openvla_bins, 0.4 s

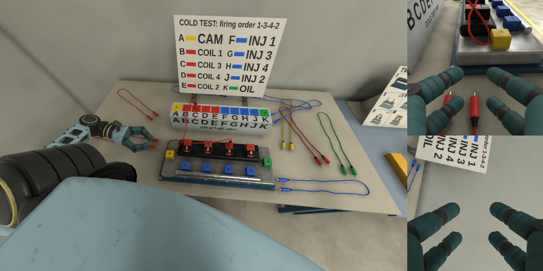R 454 -112 250, -33 -67 66, -16 -65 -74, 30, tips 19 -23 131, 19 23 131, -19 23 131, -19 -23 131. L -245 28 593, 92 31 23, -15 84 -52, 23, tips 19 20 131, 19 -20 131, -19 -20 131, -19 21 131. Base. Head 25 58. Camera 1391, 0 -53 -85

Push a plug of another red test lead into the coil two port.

128 128 128 128 128 128 69 128 128 128 128 128 128 128 128 128 128 128 128 127 136 141 128 128 128 43 128 128 128 128 128 128 128 128 128 128 128 128 128 128 128 128 128
